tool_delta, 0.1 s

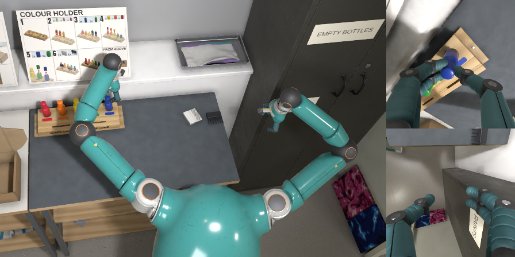R 446 1304 932, -6 97 25, -19 -26 95, 53, tips 0 -36 145, 12 34 147, -12 34 147. L -209 1415 1074, -12 99 1, 79 10 -61, 9, tips 0 12 143, 12 -13 145, -12 -16 146. Base. Camera 1526, 9 83 55, 99 -11 0

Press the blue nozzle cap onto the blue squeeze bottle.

R501502501500500500501t500501500i500500500m500500500 L500500514499499500491t500475486i500521491m500525489 B500500500
